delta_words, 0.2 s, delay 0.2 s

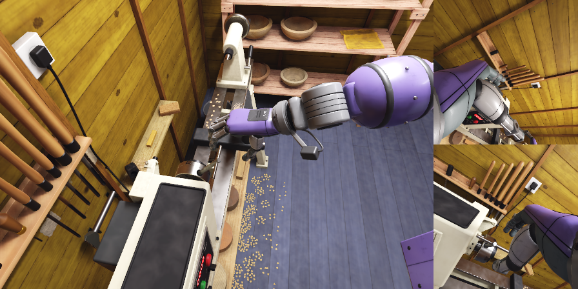R 2 474 344, -34 94 5, -91 -34 25, 62, tips 15 9 124, 21 85 125, 4 85 125, -12 86 122. L -27 332 -124, -5 -9 99, 94 -34 1, 96, tips 15 12 123, 21 -106 124, 4 -106 125, -13 -107 122. Camera 1672, -5 79 61, 100 6 0

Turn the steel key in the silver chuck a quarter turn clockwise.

R left 3 down 6 tipaway 2 ccw 2 tipright 2 open 1t500500500i500500500m500499500r500500500 L right 0
